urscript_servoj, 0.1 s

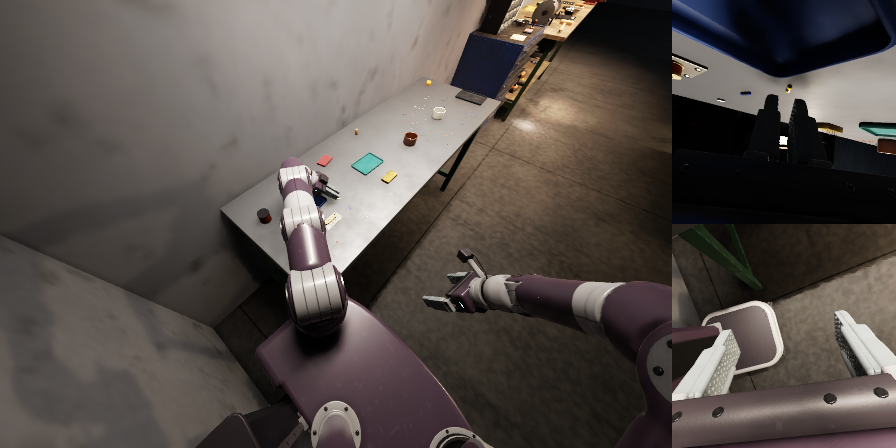R joints -21 4 32 116 57 28 66, 340 14 169, 4 43 -90, 99 -10 0, 94. L joints 61 86 -3 45 -131 -76 51, 452 557 33, 55 -53 -65, 70 72 0, 14. Torso joints 753. Camera -9 57 768, 39 42 -82, 74 -68 0
servoj([-0.3673, 0.0612, 0.5624, 2.0272, 0.9957, 0.4824, 1.1435]) # right
rq_move(0) # right
servoj([1.0641, 1.5062, -0.0490, 0.7810, -2.2816, -1.3223, 0.8948]) # left
rq_move(217) # left
set_torso([0.753])

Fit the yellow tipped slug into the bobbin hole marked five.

servoj([-0.3672, 0.0624, 0.5620, 2.0264, 0.9948, 0.4827, 1.1444]) # right
servoj([1.0639, 1.5005, -0.0422, 0.7908, -2.2747, -1.3080, 0.8867]) # left
